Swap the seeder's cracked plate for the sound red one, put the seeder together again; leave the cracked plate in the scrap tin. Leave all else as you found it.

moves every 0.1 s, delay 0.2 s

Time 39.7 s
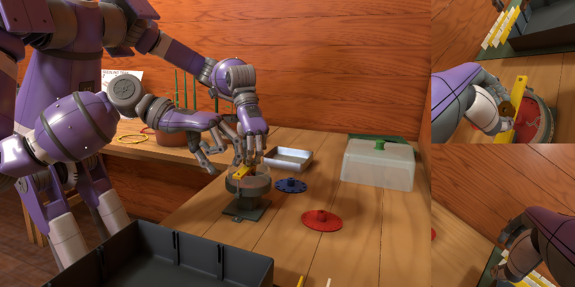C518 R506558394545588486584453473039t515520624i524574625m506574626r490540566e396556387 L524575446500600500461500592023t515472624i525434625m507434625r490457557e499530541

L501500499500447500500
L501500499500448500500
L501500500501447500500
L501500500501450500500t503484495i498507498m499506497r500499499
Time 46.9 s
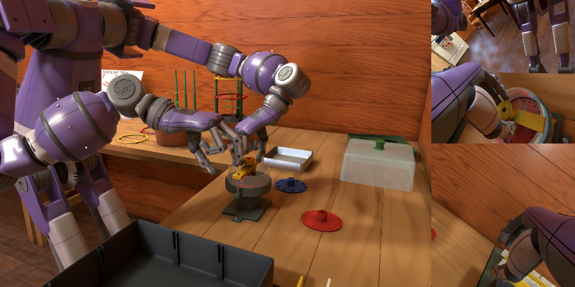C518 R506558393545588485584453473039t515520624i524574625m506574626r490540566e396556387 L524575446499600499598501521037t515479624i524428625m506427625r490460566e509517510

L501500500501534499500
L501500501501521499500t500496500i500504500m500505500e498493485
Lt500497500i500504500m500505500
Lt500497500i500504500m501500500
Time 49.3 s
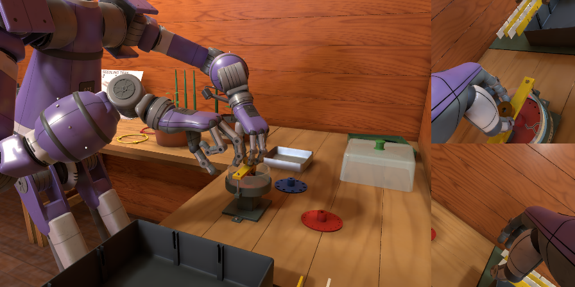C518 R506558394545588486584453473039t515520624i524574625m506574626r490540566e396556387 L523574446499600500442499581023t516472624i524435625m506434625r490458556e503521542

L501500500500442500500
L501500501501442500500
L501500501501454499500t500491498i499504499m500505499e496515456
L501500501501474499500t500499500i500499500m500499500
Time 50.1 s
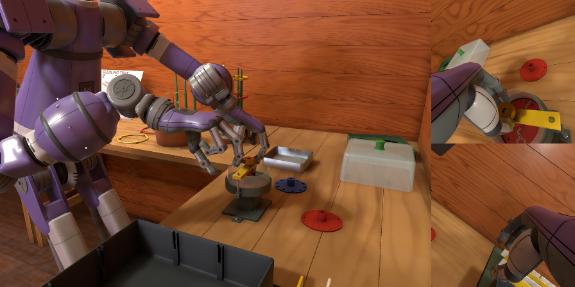C518 R506558393545588486584453473039t515520624i524574625m506574626r490540566e397556387 L524574446500600500400500492026t516475624i524434625m506433625r490458556e500536518

L500501501500557500500t499504500i500494500m500495500r500501504
L499500500499557501500r500502506
L499499500499555501500t499502500r500502506e506470524
L500499500499550501500r500501506e512463512
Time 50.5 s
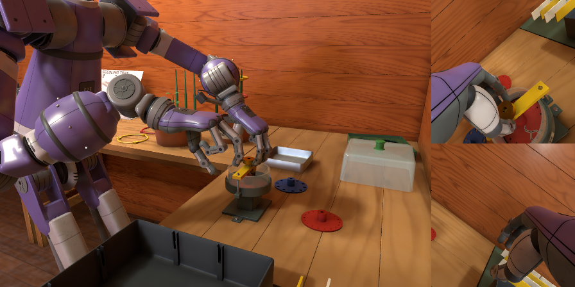C518 R506558394545588486584453473039t515520624i524574625m506574626r490540566e396556387 L524575446500600501432499573036t515479624i524428625m506428625r490459559e502525540

L500499500499546501500e514463501
L502498500498543500500r500500503
L502498500498541500500
L500500499499541501500
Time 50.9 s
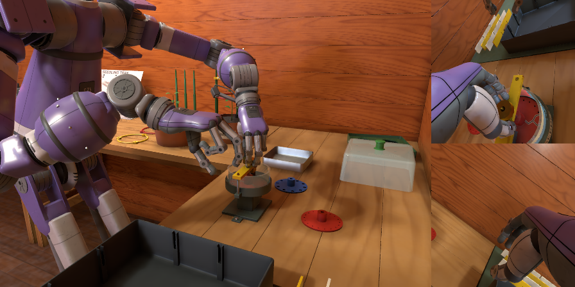C518 R506558394545588486584453473039t515520624i524574625m506574626r490540566e396556387 L524575447500600502487498599037t515479624i524427625m506427625r490460565e506514542

L500499499499546501500r500500501
L500500499499551500500e508503461
L500500499500553500500
L500499499500555500500
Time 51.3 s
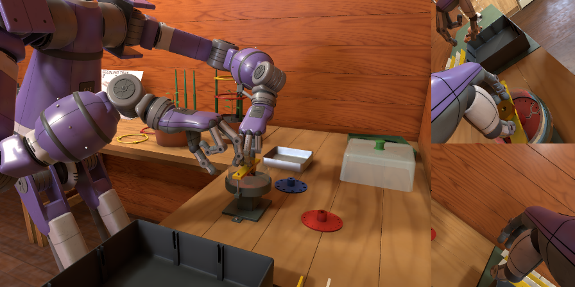C518 R506558394545588486584453473039t515520624i524574625m506574626r490540566e397556387 L524574447500600500550500587037t515479624i524427625m506427625r490460566e509514534

L500500500500556500500e503495442
L501500500500555499500
L501500500500556499500e496488443
L500500500501554499500t500497500i500502500m501503500
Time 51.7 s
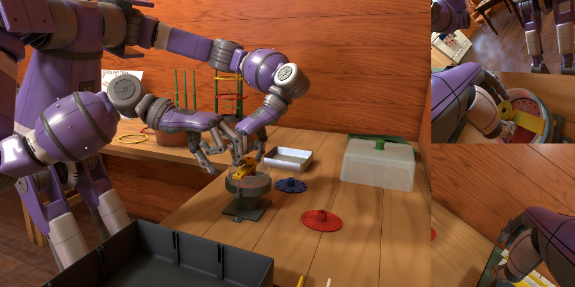C518 R506558394545588486584453473039t515520624i524574625m506574626r490540566e396556387 L524574446499600499597501525037t515479624i524427625m506427625r490460566e511513512

L501499500501543498500t500495500i500504500m501505500
L501500500501531499500
L502501501501516499500t500496500i500504500m500505500
Lt500496500i500504500m500505500
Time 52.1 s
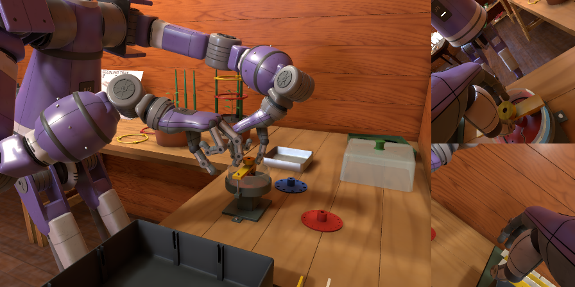C518 R506558393545588486584453473039t515520624i524574625m506574626r490540566e396555387 L523574446499600499590500457031t515476624i524430625m507431625r490460566e508510493

Li500504500m500501500
Lt501500500i499500500m500501499
L501500500500495499500t501492498i499503499m499505498r500500499
L500500500500476499500t501485496i499506498m499509497r500500497
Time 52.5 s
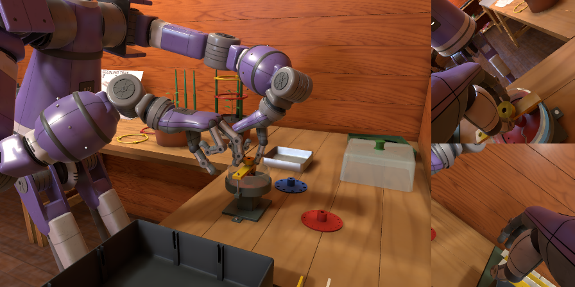C518 R506558394545588486584453473039t515520624i524574625m506574626r490540566e396555387 L524574446499600500586501449026t515474625i524433625m507432626r490460566e507509490

L500501500500457500500i499507498e508504531
L500500501500448501500i499507498r500500497
L500500500500446500500t502484495i499508498m500508497r500500497
L500500500500445500500t503482495i499509498m500509497r500500497e503505557
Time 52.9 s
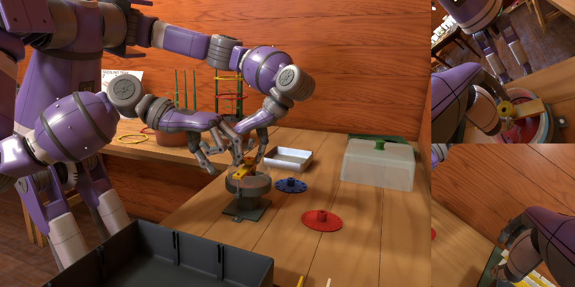C518 R506558394545588486584453473039t515520624i524574625m506574626r490540566e396556387 L524574446500600500599500489024t514472624i524433625m506434625r490460564e509510496

L501500500499445500500r500500497
L500500500499446500500i498509498r500500497
L500500500499447500500e494497552
L500500500499451500500r500499498
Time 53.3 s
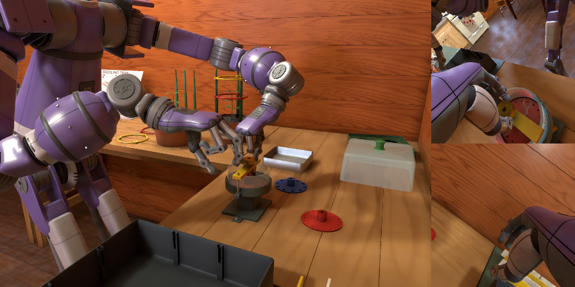C518 R506558394545588486584453473039t515520624i524574625m506574626r490540566e396556387 L524574446500600501577499564023t515471624i525433625m506434625r490460560e511513518

L500500500499454500500
L500500500500458500500
L500500500500460500500r500499499
L500501500500461500500
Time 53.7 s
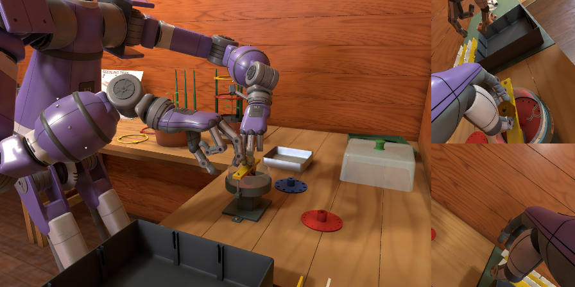C518 R506558394545588486584453473039t515520624i524574625m506574626r490540566e397556387 L524574446500600501510499600023t515472624i524433625m506434625r490459557e508510539

L500501500500461500500
L500500500500459500500r499499499
L501500500499457500500
L501500500500452500500
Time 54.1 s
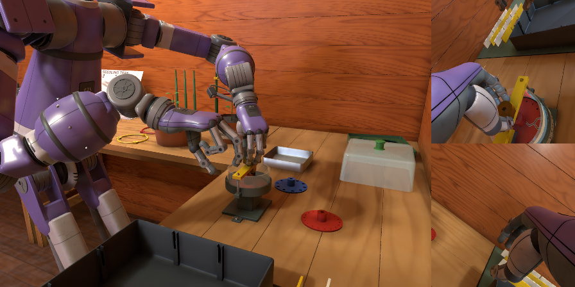C518 R506558394545588486584453473039t515520624i524574625m506574626r490540566e397556387 L523574446500600501460499592023t515472624i524433625m506434625r490458557e507510542

L501500500500448500500
L501500499500445499500
L501500500500445499500e501521454
L501500500501445500500
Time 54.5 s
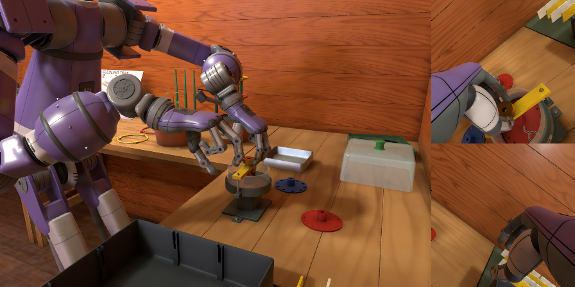C518 R506558394545588486584453473039t515520624i524574625m506574626r490540566e397556387 L523574446499600500410499544023t515472624i524433625m506434625r489457556e506519535

L501500500501452500500t501489497i499505498m500505498
L501500500501472500500t500498500i500501500m500501500
L501500500501498500500t500501500i500499500m500499500
L501500500500527500500t501501500i500498500m500498500e505487523
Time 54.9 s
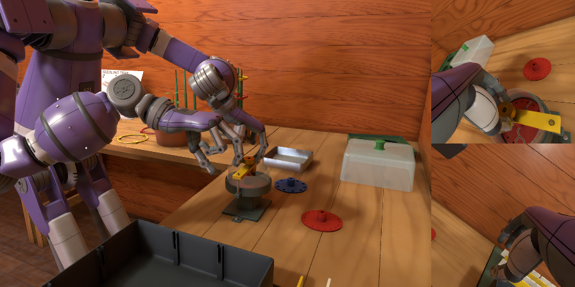C518 R506558393545588486584453473039t515520624i524574625m506574626r490540566e397556387 L523574446500600499403500474023t514473624i524434625m506434625r489457556e505528517

L500501500500548500500t501501500i500497500m500497500
L500501501500556500500t500501500i500497500m500497500
L500501501500558500500t499504499i500495500m500495500r500501503e500476548
L500500501500558501500t499504499r500501505
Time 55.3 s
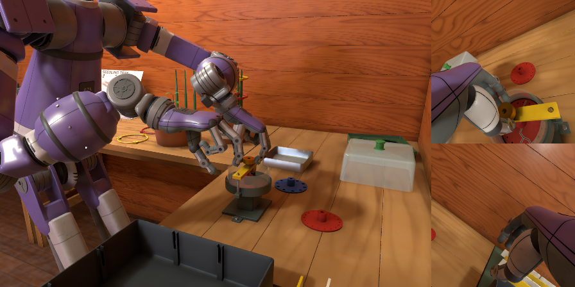C518 R506558393545588486584453473039t515520624i524574625m506574626r490540566e397556387 L524574446500600500402500518029t515476625i524431625m506432625r489457556e506524524

L499499500500556501500t500503500r501501505
L499499500499549501500r501501506e502474517
L500499500498544501500r500501505
L502499500498541501500r500501504
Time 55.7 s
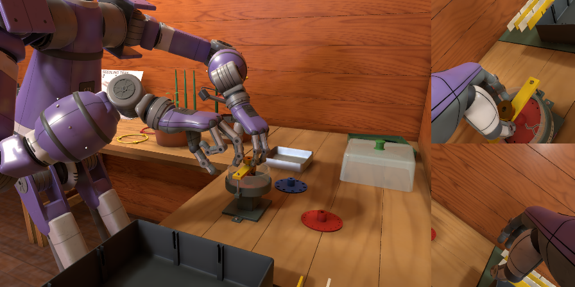C518 R506558394545588486584453473039t515520624i524574625m506574626r490540566e396556387 L523574446500600502445499583037t515480624i524427625m506428625r490459561e506515540

L502500500499538500500
L502499499499537500500
L501500499500540500500
L500499499499545500500e507505473
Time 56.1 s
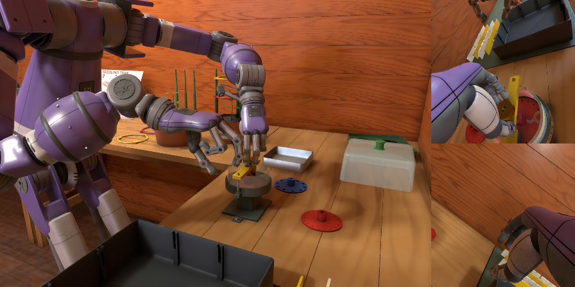C518 R506558394545588486584453473039t515520624i524574625m506574626r490540566e396556387 L524574447500600501500499600038t515480624i524427625m506427625r490460566e508507540

L499499499499549500500
L500499499500553500500
L499500499500556500500e505503445
L499500499500557500500
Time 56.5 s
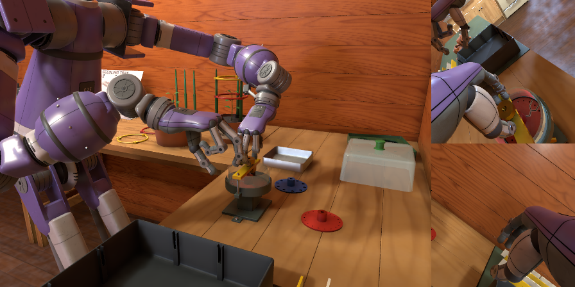C518 R506558394545588486584453473039t515520624i524574625m506574626r490540566e397556387 L524574446500600500563500578038t515480624i524427625m506427625r490460566e511509530

L500500500501557500500
L500501500501557500500e495494441
L500500500501554499500t500496500i500503500m501504500
L501500500501545499500t500494500i500504500m501505500
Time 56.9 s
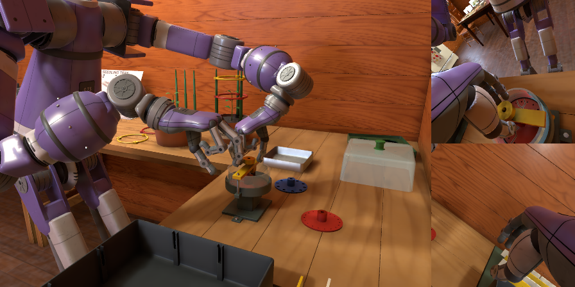C518 R506558394545588486584453473039t515520624i524574625m506574626r490540566e396555387 L524574446499600499600501507038t515480624i524427625m506427625r490460566e511510506

L501500501501532499500m500505500
L501500501501517499500t500495500i500504500m500505500
Lt500496500i500504500m500505500
Lt500501500m500500499
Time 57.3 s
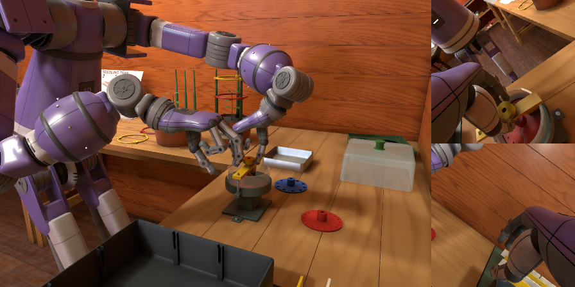C518 R506558393545588486584453473039t515520624i524574625m506574626r490540566e397556387 L524574446499600500587501451028t515475625i524431625m506432625r490460566e508508491

Lt500498499i499500500m500502499
L501501500500494499500t501490497i499503499m500505498r500500499
L500501500500474500500t501483495i499507498m500509497r500500497
L500500501500455500500t501486496e508503534
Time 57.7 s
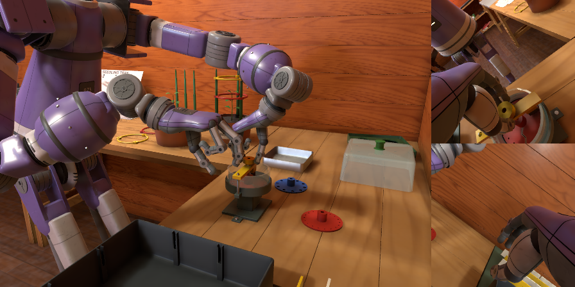C518 R506558393545588486584453473039t515520624i524574625m506574626r490540566e397556387 L524574446500600500587500451026t515474624i524432625m506433625r490460566e508508490

L500500501500445500500t502485496m499509497r500500497
L500500501500445500500t503483496i499507498m499509497r500500497
L500500501499444500500t504481495i498508498m499510496e504503558
L500500500499444500500i498509498r500500497
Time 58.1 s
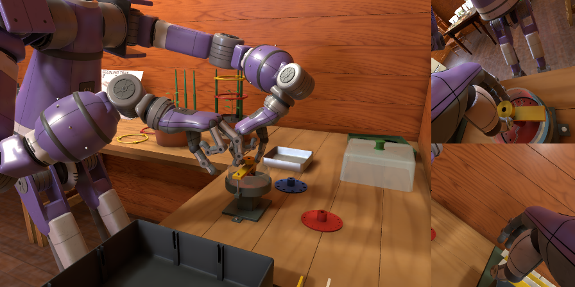C518 R506558393545588486584453473039t515520624i524574625m506574626r490540566e397556387 L524574446500600501599500512023t514472624i524433625m506434625r490460562e511510502

L500500500499443500500r500499497
L500500500499446500500e494494549
L500500500499452500500
L500500500499456500500r500499498
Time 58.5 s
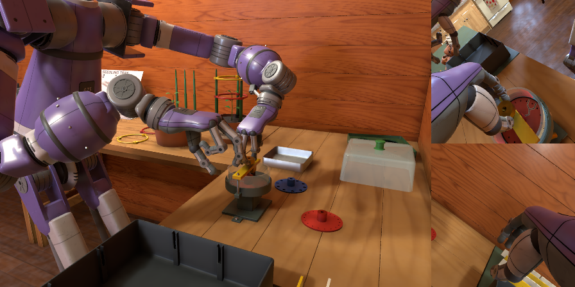C518 R506558394545588486584453473039t515520624i524574625m506574626r490540566e396556387 L524574446501600501552499585022t515471624i523433625m506435625r490459558e510509530

L500500500499459500500
L499500500499461501500
L499500500499463501500t501482494m500509497r500499499
L499500500500463500500
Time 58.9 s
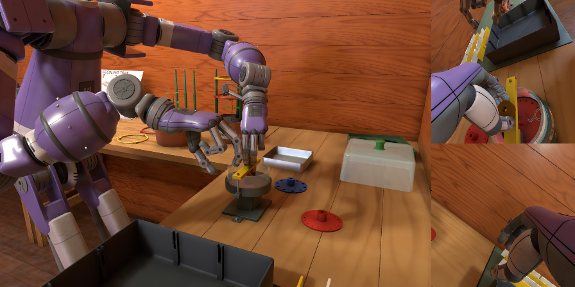C518 R506558394545588486584453473039t515520624i524574625m506574626r490540566e396556387 L524574447500600501500499600022t515472624i523433625m506435625r490458556e509506539

L500500500500460500500
L501500499500457500500
L501500499500453500500
L501500499500447500500e503521470
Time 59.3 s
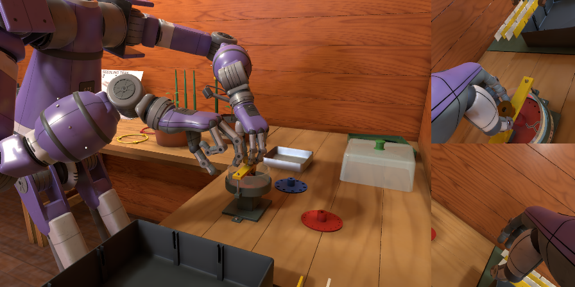C518 R506558394545588486584453473039t515520624i524574625m506574626r490540566e396556387 L523574447499600500447500585022t514471624i523433625m506434625r490457556e508508541

L501500500501444499500
L501500500501444499500
L501500500501445500500e499519451
L501500500501446500500t503484496i499506498m500507497
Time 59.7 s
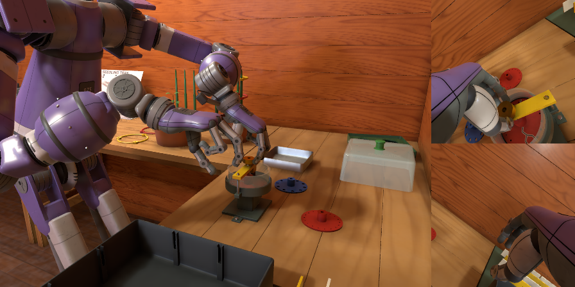C518 R506558393545588486584453473039t515520624i524574625m506574626r490540566e397556387 L524574446500600499401500515022t514472624i523434625m506435625r490457556e508520526

L501500500501463500500t501494499i500502499m500503499
Lt501500500i500499500m500499500
L501500501501513500500t501501500i500498500m500499500
L501500501501538500500t501501500i500497500m500498500e506484531
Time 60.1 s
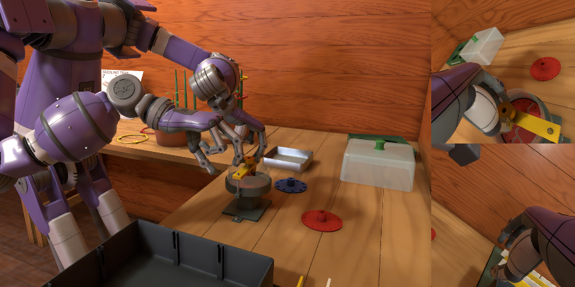C518 R506558393545588486584453473039t515520624i524574625m506574626r490540566e397556387 L524574446500600499407500463024t513474624i523434625m506435625r490457556e506525513

L500500501501550500500t500501500i500497500m500497500
L499500501501553501500t500504500i500495501m500494500r500500501
L499501501501554501500r500501505e499480544
L500500500500553500500t501503500i500497500r500503506
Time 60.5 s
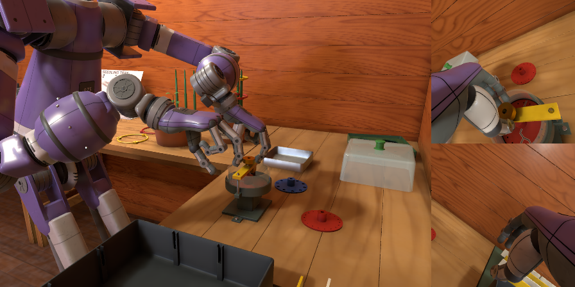C518 R506558393545588486584453473039t515520624i524574625m506574626r490540566e396556387 L524574446500600500401500516030t514476624i523431625m506432625r490457556e508520523

L500501501499553501500m501498500r500503507
L500501501500553501500r500501505e501472520
L501499501499546501500r500500504
L502499500499539501500
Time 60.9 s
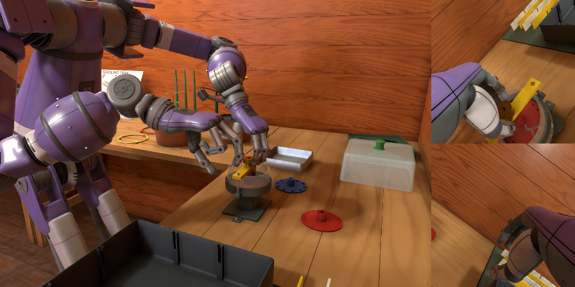C518 R506558394545588486584453473039t515520624i524574625m506574626r490540566e396556387 L523574446500600501442499581037t515480624i523427625m506427625r490460563e508512539

L502500500499536500500
L502499500499535500500
L501499500500536500500e504502486
L500500499500538500500
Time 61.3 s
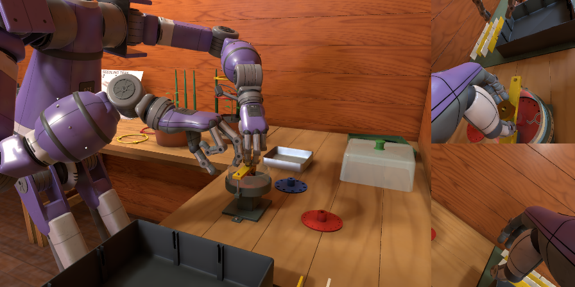C518 R506558393545588486584453473039t515520624i524574625m506574626r490540566e396556387 L524574447500600501495499600038t515480624i523427625m507427625r490460566e509503540

L500500499500544501500
L499500499500550501500e506510462
L499499499499553500500
L500499499499554500500
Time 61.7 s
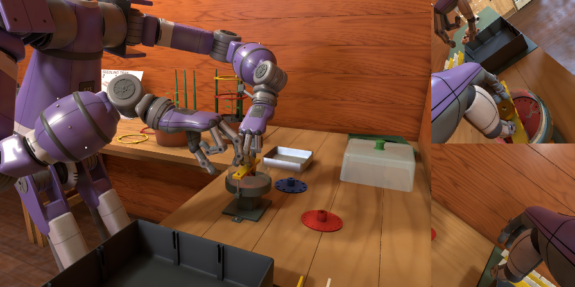C518 R506558394545588486584453473039t515520624i524574625m506574626r490540566e396556387 L524574447500600500561500580038t515480624i523427625m507427625r490460566e511507528

L500500500500553500500e501499444
L500500500501553499500
L501500500501553498500
L500501500501551499500t500497500i500502500m500503500
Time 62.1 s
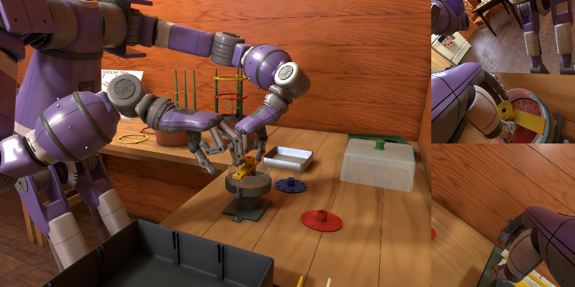C518 R506558394545588485584453473039t515520624i524574625m506574626r490540566e397556387 L524574446499600499597501523038t515480624i523427625m507427625r490460566e512509511

L501500500501541499500t500495500i500504500m500505500e492494465
L501500501501530499500t500495500
L501499501501517499500t500495500i500504500m500505500
Lt500496500i500504500m500505500
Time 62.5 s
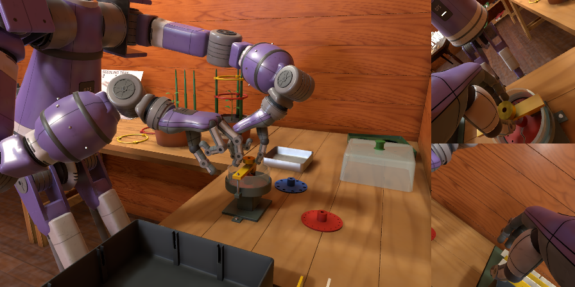C518 R506558393545588486584453473039t515520624i524574625m506574626r490540566e396556387 L524574446499600499591500458031t515476624i523430625m507430625r490460566e509507492

L501500500t500501500i500504500m500505500
Lt500501500i500501501m500500499
Lt501492498i500502499m500504498
L501500500500496499500t501484496i499506498m499507497r500500497
L501500500500479500500t502479494i499509497m499510497
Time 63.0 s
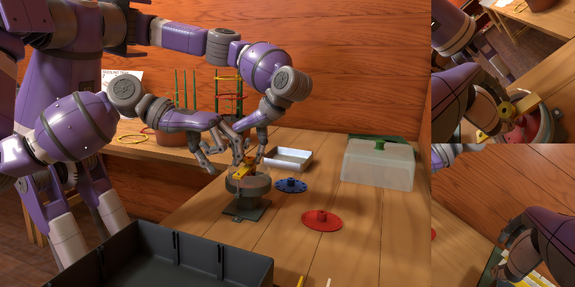C518 R506558394545588486584453473039t515520624i524574625m506574626r490540566e396555387 L524574446499600500586500449027t515475625i524433626m507433625r490460566e508506489

L500500500500460500500m499511496r500500497
L500500501500451500500t502484496i499508498m500509497r500500497e510503541
L500500501500449500500t502483495i498509498m500509497
L500500500500448500500t503482495m500510497r500500497
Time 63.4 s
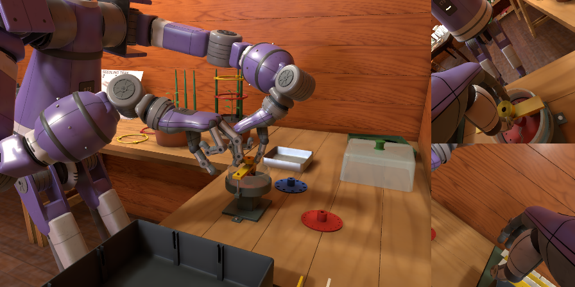C518 R506558393545588486584453473039t515520624i524574625m506574626r490540566e396556387 L524574446500600500599500487023t514472624i524433625m506434625r490460562e511508500

L500500500500449500500r500499497e502499554
L500500500499448500500i499509497
L500500501499449500500
L500500501499451500500r500499498e494491543
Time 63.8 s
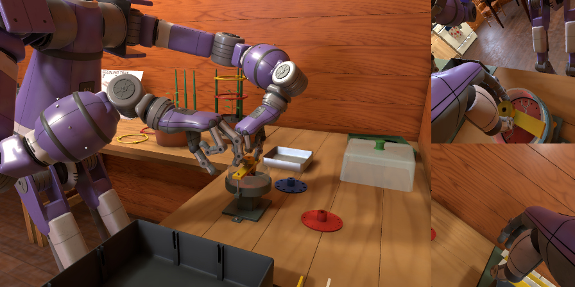C518 R506558394545588486584453473039t515520624i524574625m506574626r490540566e397556387 L524574446500600501581499558023t515472624i523433625m506435625r490459559e512508522

L501500501499453500500
L500500500500458500500
L500500500500462500500t501482494m500509496r500499499
L500500500500465500500
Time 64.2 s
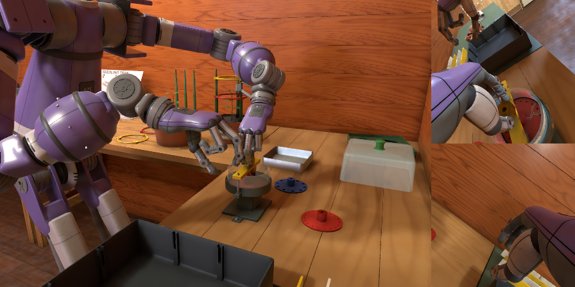C518 R506558393545588486584453473039t515520624i524574625m506574626r490540566e396556387 L524574446500600501532499595023t515472624i524433625m506435625r490458557e511505534

L499501500500465500500e494511511
L499501500500463500500e491530510
L500500500500459500500e489538505
L501500500500454500500
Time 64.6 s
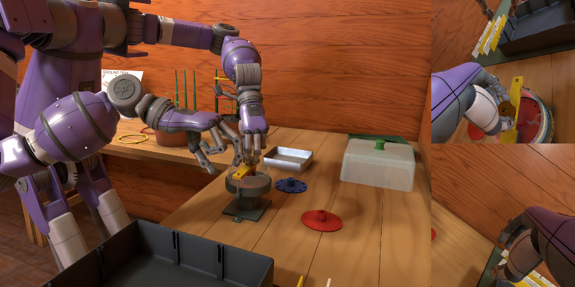C518 R506558393545588486584453473039t515520624i524574625m506574626r490540566e396555387 L524574446500600501480499598023t515472624i524433625m506435625r490457556e509503540

L501500500500452499500
L501500499500459499500
L500499500500468499500
L500498500500483500500
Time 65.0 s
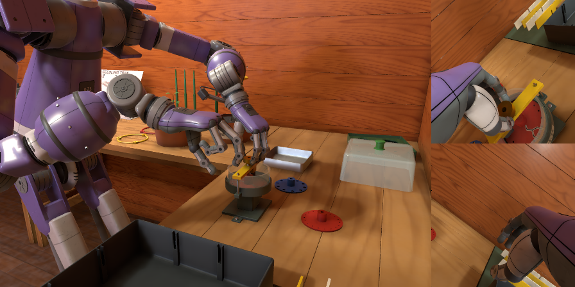C518 R506558394545588486584453473039t515520624i524574625m506574626r490540566e396555387 L524574446499600500425499567023t515472624i524434625m506435625r490457556e506516538

L500497500
L500497500t501484496i499507499m500508498
Lt501487497i499506499m500506498
hold
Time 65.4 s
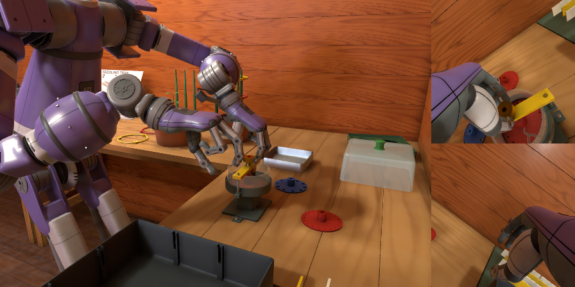C518 R506558394545588486584453473039t515520624i524574625m506574626r490540566e396555387 L524573446500600499409500542023t515472624i524434625m506435625r490457556e506520533

Lm500507497
L500498500
L500488502
L501477506500499500500
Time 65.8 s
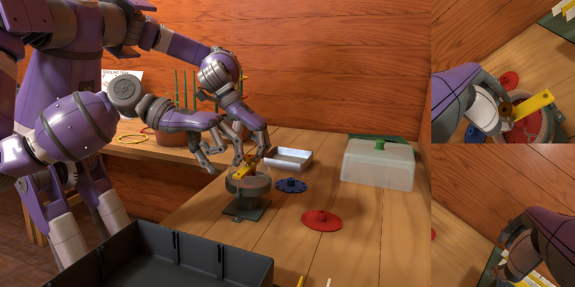C518 R506558394545588486584453473039t515520624i524574625m506574626r490540566e396555387 L524573446500600500409500542023t515472624i524433625m506435625r490457556e506520533

L502481522500496500500
L502492539501494500500t501486496e494488533
L503499550501492500500t502484495i498507498m500508497e488488542
L503501553500492500500t502482495i498508498m500509497e483487545
